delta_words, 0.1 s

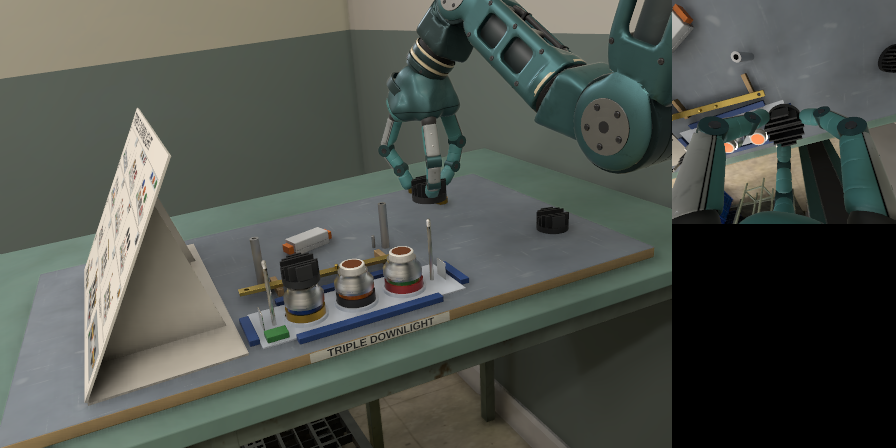R 101 254 793, 1 100 1, 88 0 -47, 43, tips 0 -29 152, 26 15 152, -27 15 152. Base. Camera 1219, -4 36 93, 99 11 0

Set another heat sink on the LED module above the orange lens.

R left 40 up 2 near 34 ccw 1 close 14t500511496i487492495m512493495 B500500500
